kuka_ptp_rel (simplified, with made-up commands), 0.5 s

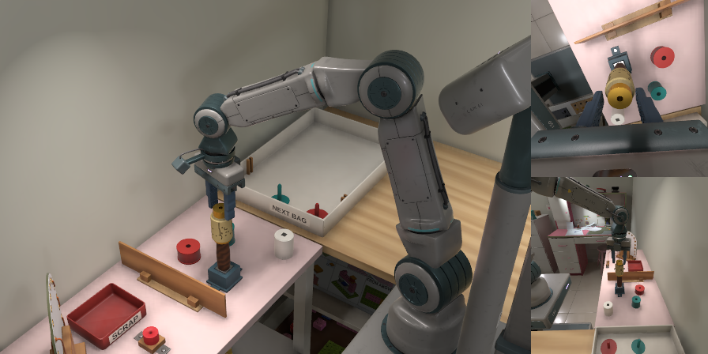R joints 13 15 27 103 -8 63 120, 509 76 210, -1 0 -100, 97 -23 -1, 46. Torso joints 431. Camera -249 966 1108, 48 -66 -58, -81 -58 -1

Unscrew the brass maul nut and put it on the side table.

PTP_REL {A1 -0.05, A2 0.03, A3 0.01, A4 -0.03, A5 -0.02, A6 0.00, A7 0.47}
GRIP(0.4)
